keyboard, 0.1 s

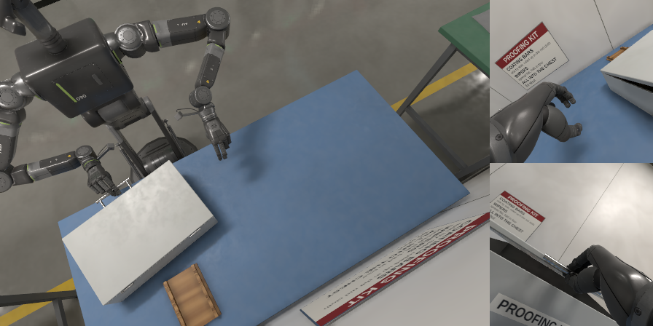R -570 1014 302, 56 49 -67, 31 -87 -38, 0, tips 17 44 123, 26 50 126, 5 41 120, -10 43 56, -22 41 51. L -164 982 451, 9 94 -34, -47 34 82, 42, tips 15 -18 124, 24 -76 125, 6 -75 125, -10 -40 66, -21 -39 60. Base. Camera 2019, -6 92 38, 100 6 0

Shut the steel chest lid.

R> f5 L> x1
